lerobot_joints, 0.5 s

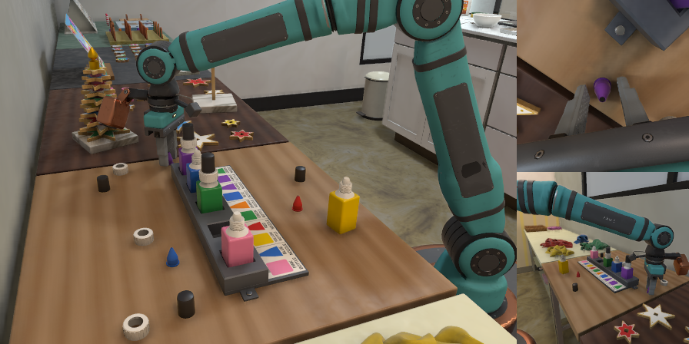R joints 12 18 90 0 72 11, 808 -153 17, 0 0 -100, 39 92 0, 35. Base. Camera 717 821 454, -11 -89 -44, -99 12 2
{"j1.pos": 11.6, "j2.pos": 17.8, "j3.pos": 90.3, "j4.pos": 0.1, "j5.pos": 71.8, "j6.pos": 11.1, "grip.pos": 32, "forward.pos": 0.0, "left.pos": 0.0, "turn_left.pos": 0.0}

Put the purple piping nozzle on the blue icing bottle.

{"j1.pos": 11.6, "j2.pos": 17.8, "j3.pos": 90.1, "j4.pos": 0.2, "j5.pos": 72.1, "j6.pos": 10.4, "grip.pos": 13, "forward.pos": 0.0, "left.pos": 0.0, "turn_left.pos": 0.0}
